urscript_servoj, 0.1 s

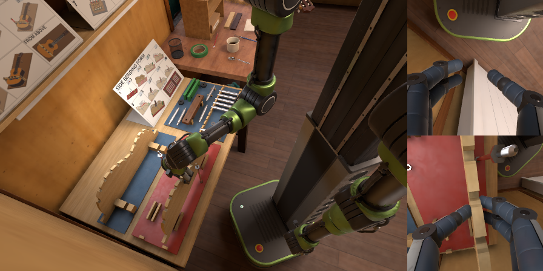R joints -22 -5 102 -30 -83 -119, 432 -122 981, -12 5 -99, -76 64 12, 6, tips 0 -11 144, 12 12 146, -12 12 146. L joints -3 -17 40 2 -63 1, 35 220 661, 0 0 -100, -100 0 0, 34, tips 0 26 146, 12 -25 147, -12 -25 147. Torso joints 841. Base. Camera 388 295 1846, -9 -56 -83, -95 30 -10
servoj([-0.3852, -0.0879, 1.7865, -0.5176, -1.4467, -2.0737]) # right
rq_move(244) # right
set_thumb([0.000, -0.011, 0.144]) # right
set_index([0.012, 0.012, 0.146]) # right
set_middle([-0.012, 0.012, 0.146]) # right
servoj([-0.0458, -0.2981, 0.7011, 0.0311, -1.1024, 0.0227]) # left
rq_move(187) # left
set_thumb([0.000, 0.026, 0.146]) # left
set_index([0.012, -0.025, 0.147]) # left
set_middle([-0.012, -0.025, 0.147]) # left
set_torso([0.841])
set_base([0.000, 0.000, 0.0000])

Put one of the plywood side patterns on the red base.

servoj([-0.3832, -0.0818, 1.7385, -0.5169, -1.4156, -2.0583]) # right
rq_move(255) # right
set_thumb([0.000, 0.013, 0.130]) # right
set_index([0.012, -0.009, 0.135]) # right
set_middle([-0.012, -0.009, 0.135]) # right
servoj([-0.0452, -0.2977, 0.6996, 0.0308, -1.1011, 0.0224]) # left
rq_move(186) # left
set_base([0.000, 0.000, 0.0001])
